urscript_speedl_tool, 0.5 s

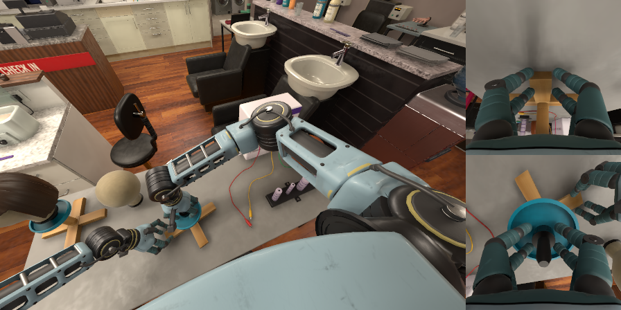R -175 570 173, 0 100 0, -99 0 -13, 33, tips 19 -25 131, 19 24 131, -19 24 131, -19 -24 131. L -269 684 114, 37 90 23, -54 1 84, 28, tips 18 22 131, 19 -22 131, -19 -22 131, -19 23 131. Base. Camera 709, 0 80 60, 100 0 0

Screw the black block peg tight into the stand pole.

speedl(in_tool([0.000, 0.001, 0.000, 0.00, 0.00, 0.25]), a=5) # right
rq_move(216) # right
set_thumb([0.000, 0.018, 0.001]) # right
set_index([0.000, -0.018, 0.000]) # right
set_middle([0.000, -0.013, 0.000]) # right
set_ring([0.000, 0.015, 0.000]) # right
speedl(in_tool([0.000, 0.000, 0.000, 0.00, 0.00, 0.00]), a=5) # left
rq_move(190) # left
set_thumb([0.000, 0.000, 0.000]) # left
set_index([0.000, 0.000, 0.000]) # left
set_middle([0.000, 0.000, 0.000]) # left
set_ring([0.000, 0.000, 0.000]) # left
set_base([0.000, 0.000, 0.000])
